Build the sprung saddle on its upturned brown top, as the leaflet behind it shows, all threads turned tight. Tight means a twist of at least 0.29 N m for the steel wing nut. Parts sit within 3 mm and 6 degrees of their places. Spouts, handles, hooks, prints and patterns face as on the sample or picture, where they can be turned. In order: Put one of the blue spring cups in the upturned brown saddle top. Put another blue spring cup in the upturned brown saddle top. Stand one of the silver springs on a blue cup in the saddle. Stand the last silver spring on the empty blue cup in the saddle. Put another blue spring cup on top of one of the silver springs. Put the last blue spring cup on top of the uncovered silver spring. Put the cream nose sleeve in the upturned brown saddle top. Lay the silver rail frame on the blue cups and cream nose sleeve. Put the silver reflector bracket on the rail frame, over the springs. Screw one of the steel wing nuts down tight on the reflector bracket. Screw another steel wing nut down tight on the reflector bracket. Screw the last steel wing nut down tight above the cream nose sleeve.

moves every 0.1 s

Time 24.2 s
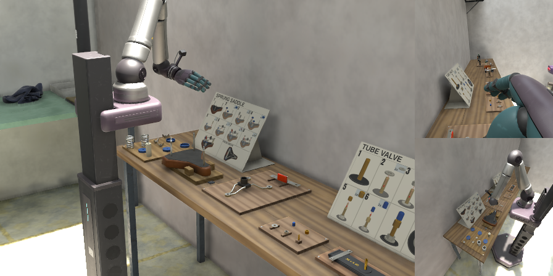C518 R497622785578561489520458411096t515488623i521606624m504606625r487607622l472604602e449524781

R500499498
B496503500
B484509498
B470517497
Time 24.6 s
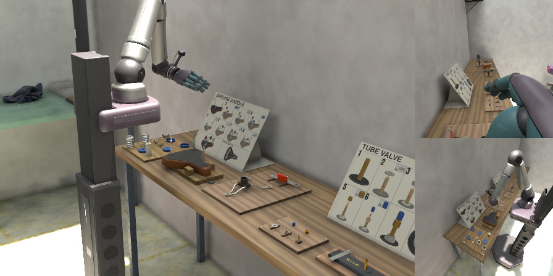C518 R495623785578562488520458411096t515488623i521606624m504606625r487607622l472604602e447524781

B458523495
R495499499 B454526495
B457525495
B468519497
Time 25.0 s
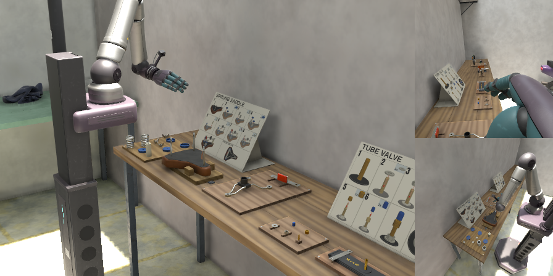C518 R472622782578561487518458411096t515488623i521606624m504606625r487607622l472604602e427524779

B483510498
hold
hold
hold
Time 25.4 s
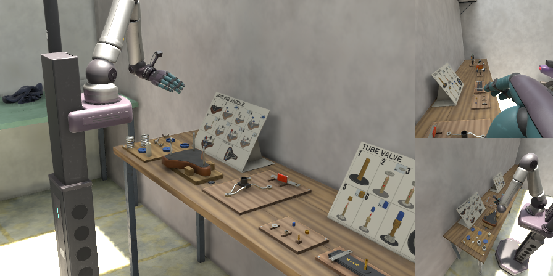C518 R471623781578561487518458411096t515488623i521606624m504606625r487607622l472604602e422524778

hold
hold
hold
hold
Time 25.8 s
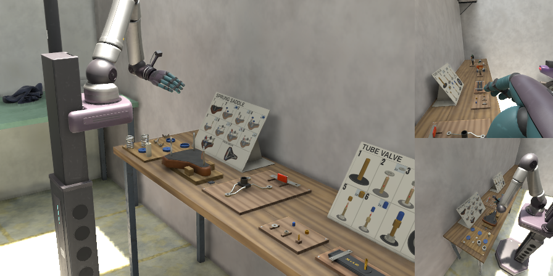C518 R471622782578561487518458411096t515488623i521606624m504606625r487607622l472604602e423524778

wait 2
Rr500498500
Ri501500500m501500500r500475500l501490505
Ri502500500m502500500r501445484l504460505
Ri502500500r502441458l507438483
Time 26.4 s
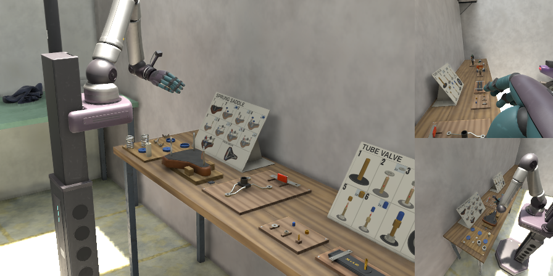C518 R471622782578561487518458411096t515488623i522605624m505606625r488577620l473589609e422524778

Rr502463446l506449456
Rr501488463l503477457
Rr501499485l500498474
Rr500501497l500500494
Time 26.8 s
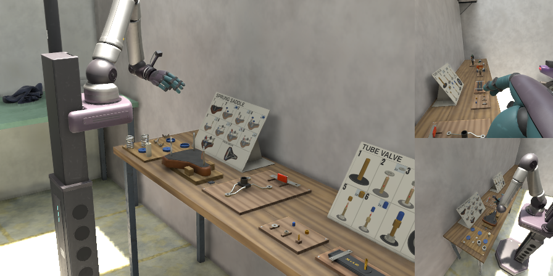C518 R471622782578561487518458411096t515488623i523606624m506606625r490540568l478539564e422524778

R499500501500499501500t500506501i500491501m500493500r500500498l500500496
R497502509500495503500t500512501i500485501m500488500r500500499
R495507521501490505500t500514501i501486500m500488500
R493516535501483509500t500513500i501490500m500488500
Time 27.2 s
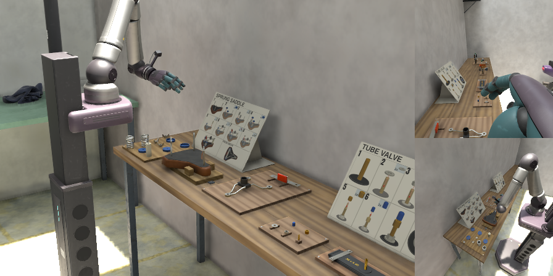C518 R470623784577563489521458412084t515497624i523593626m506597625r490540566l478539560e422524778

R492526546500477512500t500506500m500495500
R491535555499473514500t500505500m500495500
R490541559498470515500t500504500i500498500m500499500
R490544562497469516500t500510500i499496500m500496500r500500498l501501498
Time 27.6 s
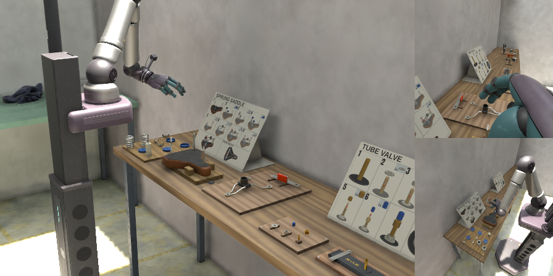C518 R467634803566574511553464423065t515507624i524586626m506589625r490540566l478539560e423528784

R490545562495469516500t500504500i500498500m500498500r500500499l501500500
R490546562494469516500t500498500i500501500r500500501
R490547562492468515500r500500501l500500501
R491547563491468514500t500496500i500502500
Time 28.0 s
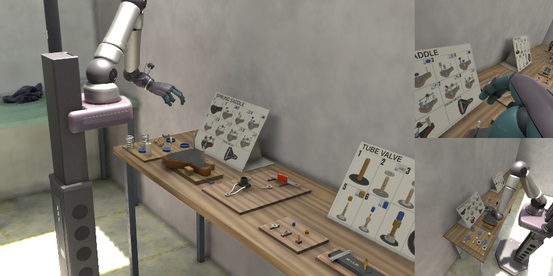C518 R463651825545586525582472450062t515509624i524585625m506587625r490540566l479539560e427535791

R491547563490468513500
R491548563489468512500
R491549563488468511500
R491550563487468510500
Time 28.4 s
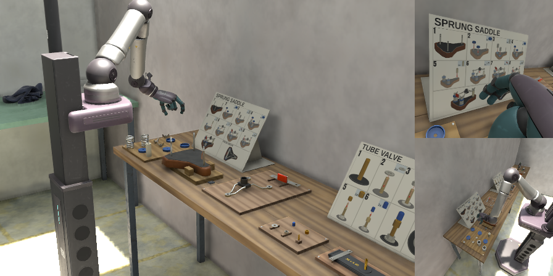C518 R459667847522594525597481487064t515508624i524586626m506587625r490540566l479539560e431546799

R492550563486469509500
R491551563486469507500
R491551561486469506500
R491549556486470504500
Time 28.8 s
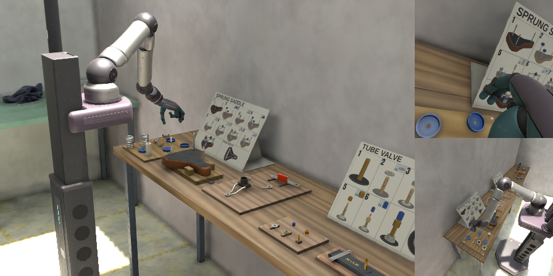C518 R455685868506599513596491525064t515508624i524586626m506587625r490540566l479539560e435561807

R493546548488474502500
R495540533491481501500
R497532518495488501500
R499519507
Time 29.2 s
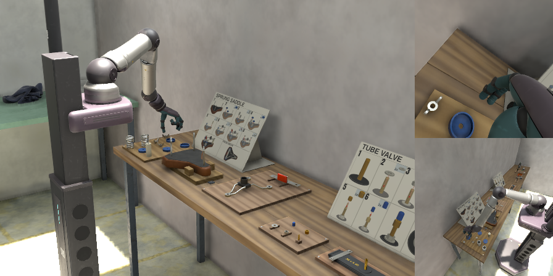C518 R452700881501600501587498549064t515508624i524586626m506587625r490540566l479539560e436577813

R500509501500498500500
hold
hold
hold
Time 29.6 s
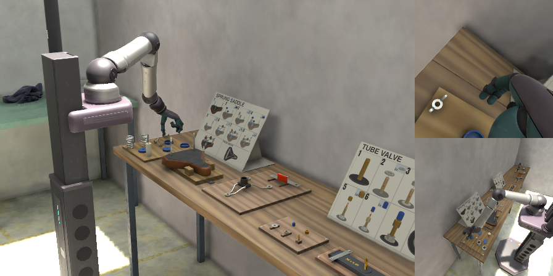C518 R452702882501600501586498551064t515508624i524586626m506587625r490540566l479539560e436579813

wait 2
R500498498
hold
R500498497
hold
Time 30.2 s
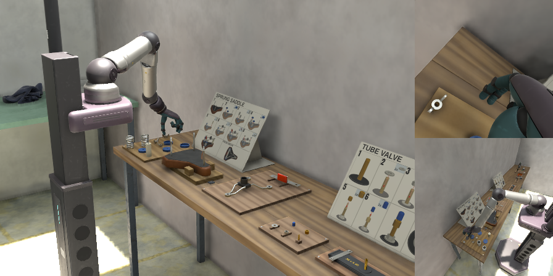C518 R453702882501600501586498551064t515508624i524586626m506587625r490540566l479539560e436579813

hold
hold
R499497498
R499489494500503500500
R497482487500507500500
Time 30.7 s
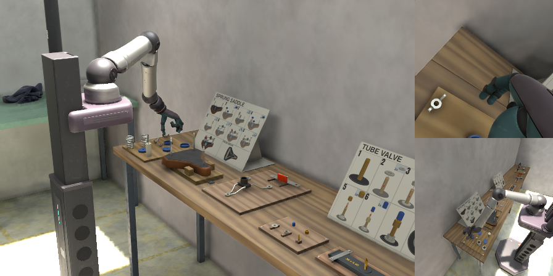C518 R452702881501600501586498550064t515508624i524586626m506587625r490540566l479539560e436578813

R495488476500512500500
R493502467500514500500
R494516471500512500500
R497522482500508500500
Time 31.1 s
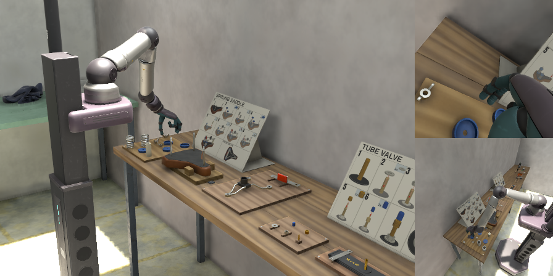C518 R451699874501600501592498539064t515508624i524586626m506587625r490540566l479539560e435575812

R499518493
hold
hold
hold
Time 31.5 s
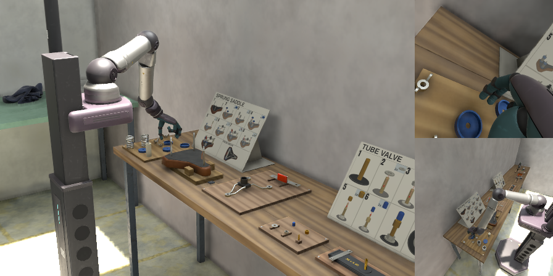C518 R451705871501600501594498534064t515508624i524586626m506587625r490540566l479539560e435578814

R499502499
R498507500
R498513500
R499516499
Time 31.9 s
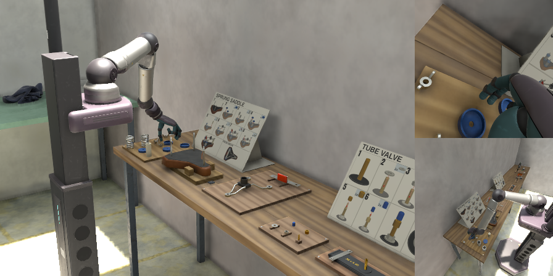C518 R450708871501600501594499534064t515508624i524586626m506587625r490540566l479539560e434580814

R500514499
R500510498
R500505499
R500502499
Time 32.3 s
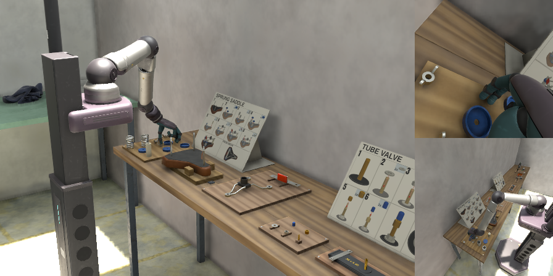C518 R450712872501600501594498534064t515507624i524586626m506587625r490540566l479539560e434584815

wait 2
Rt500505500i500495500m501495500
hold
Rt500505500i500495500m500495500
Rt500505500i500495500m500495500
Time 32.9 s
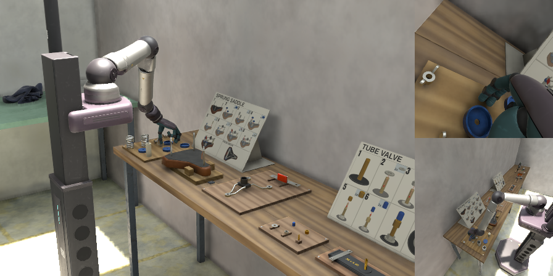C518 R450712872501600501594499534057t515509624i524581626m507582625r490540566l479539560e434584815

Rt500505500i500495500m500495500
Rt500505500i500495500m500495500
Rt500499500i500495500m500495500
Rt500499500i500494500m500495500
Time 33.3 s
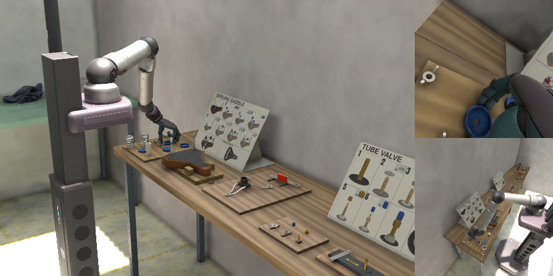C518 R450712872501600501594499534049t515511624i524575626m506576625r490540566l479539560e434584815

Ri500494500m500495500
Ri500494500m500495500
Ri500494500m500495500
Ri500499500m500495500
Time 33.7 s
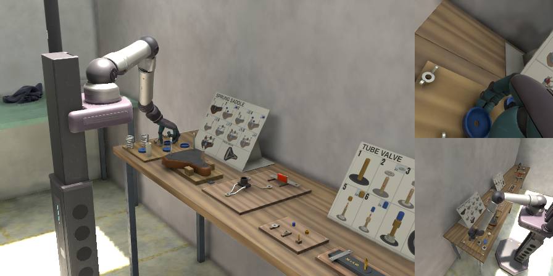C518 R450712872501600501594499534044t515510624i524569626m506570626r490540566l479539560e434584815

Rm500494500
Rt500506500i499497499m500499499
Rt501511500i499494499m500498499r500500498l500500498
Ri500495499r500500497l501500497
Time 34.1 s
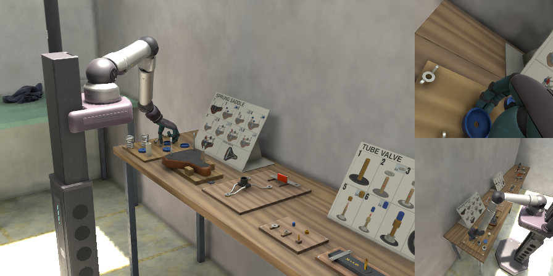C518 R450712871501600501594499534043t515510624i524567626m506568625r490540565l478539559e434584815

Rm500497499r500500497
Rt501509499r500500497l501501497
Rr500500497
hold
Ri499496499r500501498l500500498
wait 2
R500501499r500501498l500501499
R500502499
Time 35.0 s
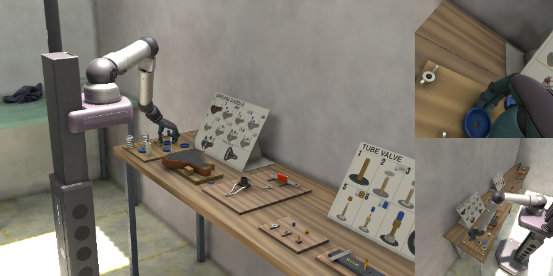C518 R450712871501600501594499534042t515510624i524567625m507568625r490541559l479541553e434584815

R500501499
R500498498
R502489496
R504479492
R511468481500499499500
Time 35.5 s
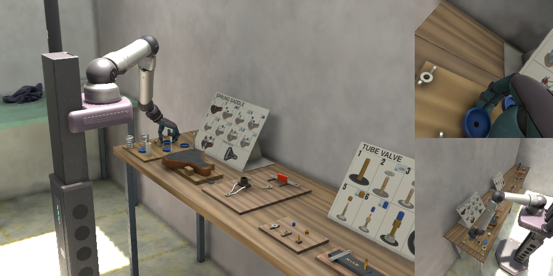C518 R451709871501600501594499534042t515511624i524567625m507568625r490542558l478541553e435582814

R517463469
R523461458500498500500
R527462453500498500500
R528463450500497500500
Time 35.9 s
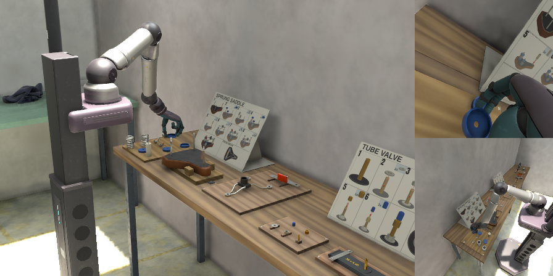C518 R457697859502600501593498536042t515511624i524567625m507568625r490542558l478541553e439567808

R528465449500497500500
R528466448
R529467448500498500500
R529468447500497500500
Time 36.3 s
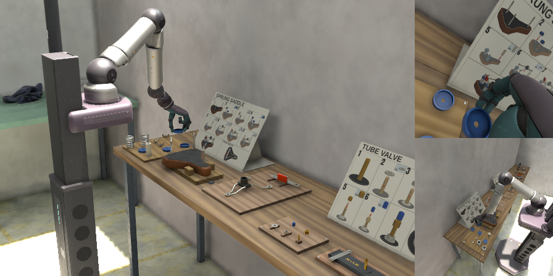C518 R467685842502600501592498539042t515511624i524567625m507568625r490542558l478541553e444552796

R530469446
R530471446499497500500
R530473446
R529477447500497501500
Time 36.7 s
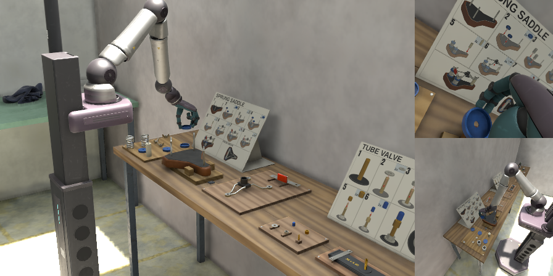C518 R478676825502600501591498542042t515511624i524567625m507568625r490542558l478541553e448541782

R527482451
R520496464500498500500
R511508478
R504512491
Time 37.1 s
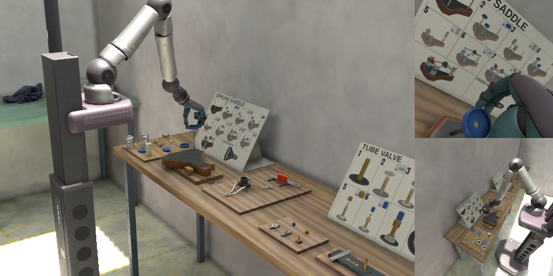C518 R485673811502600501590498544042t515511624i524567625m507568625r490542558l478541553e454538771

hold
R500502499500500500500
hold
hold
hold
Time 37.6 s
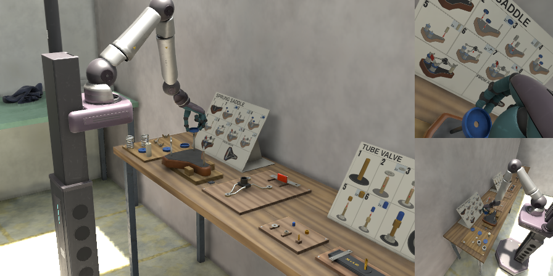C518 R486675811501600501590498544042t515511624i524567625m507568625r490542558l478541553e455539771

R500501499501500501500
R500502500502500501500
R500503500
R499504500
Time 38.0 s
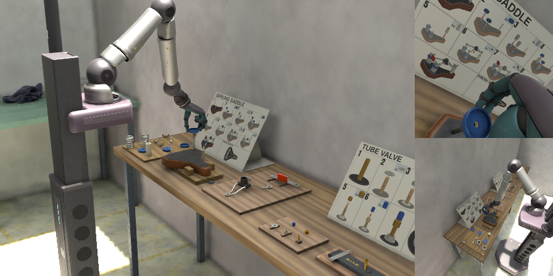C518 R486676811501600502590499544042t515511624i524567625m507568625r490542558l478541553e457540770

R499506499
R499508499
R500511499
R500515499
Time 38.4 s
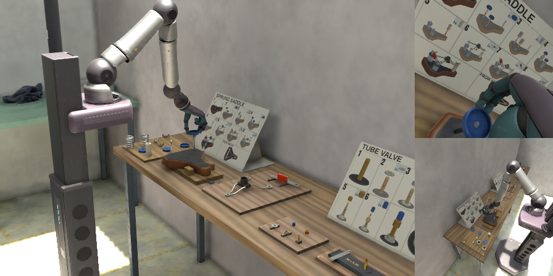C518 R485679811500600502590499544042t515511624i524567625m507568625r490542558l478541553e459543771

R500522499e517522502
R500528499
R499532498
R499532499
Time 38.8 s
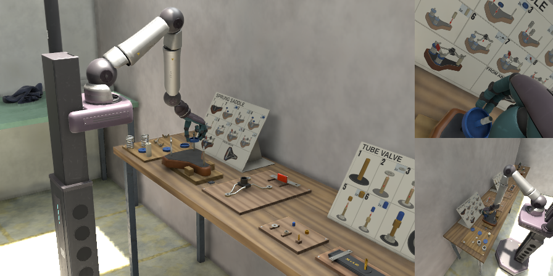C518 R486688811500600502590499544042t515511624i524567625m507568625r490542558l478541553e464551772

R499530499
R499527499
R500521499
R500515499
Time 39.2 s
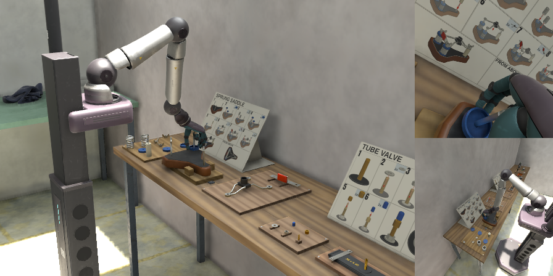C518 R486697811500600502590499544042t515511624i524567625m507568625r490542558l478541553e469560774

R500509499
hold
hold
R500500499
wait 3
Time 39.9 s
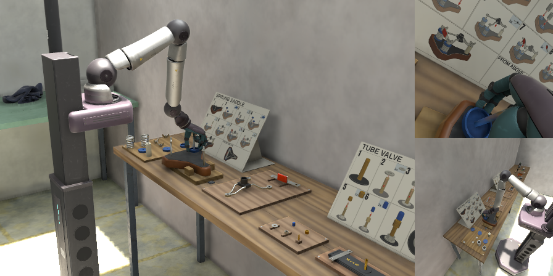C518 R486699811500600502590499544042t515510624i524567625m507568625r490542558l478541553e470563775

R499499499t501507500i499497499m500498499
Rt500502500i500499500m500499500
R499498499t500499500i500501500m500501500
R499496499t500497500i500503500m500503500
R500486499500497500500t500495500i500505500m500505500
R499475501500493500500t500490500i500518500m500518500r500500502l500500502
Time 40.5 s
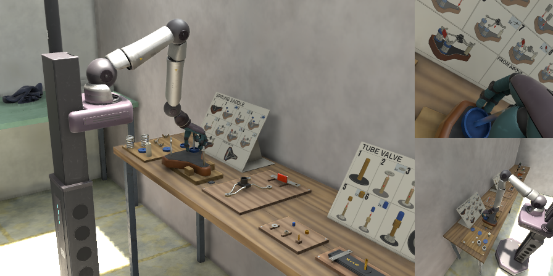C518 R485698811500600502589499545048t515507624i524571625m507571625r490542558l478541553e470562774

R497461511500485500500t500495500i500516500m500516500l500500503
R492456524500476500500t500502500m500511500r500499506l500500503
R487464543500469500500
R482480558500464499500t500504500r500499505l501498503
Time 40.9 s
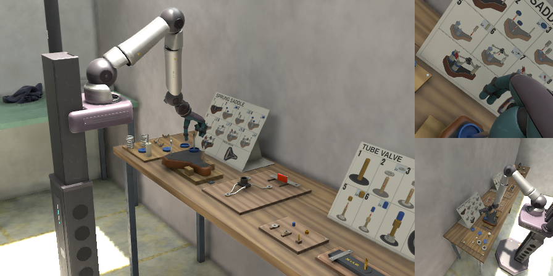C518 R484685818500600502577498564067t515505624i524586626m507587626r490541563l478541556e465550770

R479500569500462499500t500502500l501498503
R478514572500462499500
R479526570500462500500
R480532566500463500500l500500501
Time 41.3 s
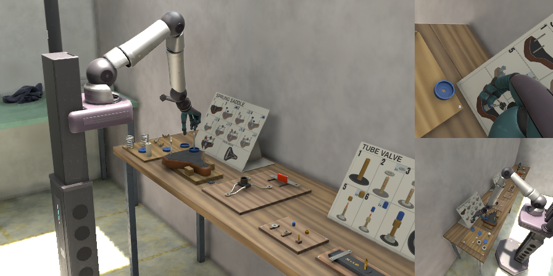C518 R477686839500600502546499589065t515507624i524586626m507587626r490540566l479539559e466557776

R482537559501465500500
R485538549501469499500
R490536532501477499500
R495531517501486500500
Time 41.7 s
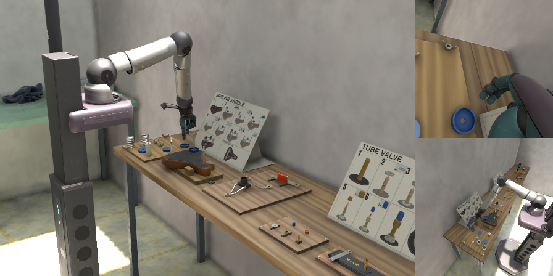C518 R471700860500600501505499600065t515507624i524587626m507587626r490540566l479539560e473577779

R498521505
hold
hold
hold
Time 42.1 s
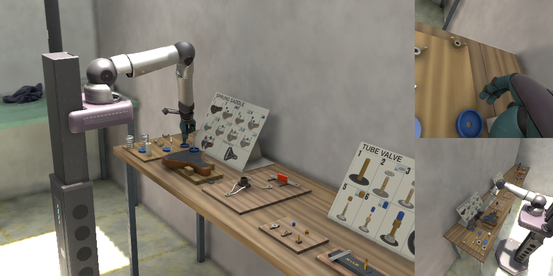C518 R471705862500600502499498600065t515507624i524587626m507587626r490540566l479539560e475585778

hold
hold
R499503500
R499506500
R499512500
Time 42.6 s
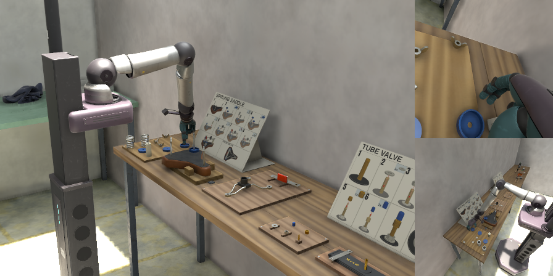C518 R470707862500600502500498600065t515507624i524587626m507587626r490540566l479539560e475586779

R500515500
R500514499
R499510499
R500505499
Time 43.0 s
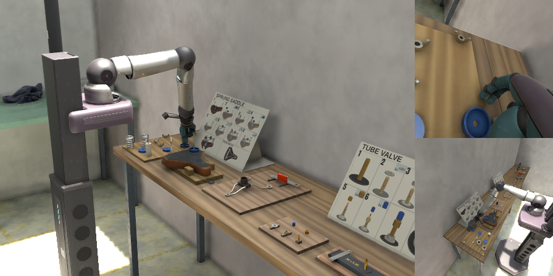C518 R471711862500600502500498600065t515507624i524587626m507587626r490540566l479539560e475590779

hold
hold
Rt500501500
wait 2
Rt500506500i500495500m500495500
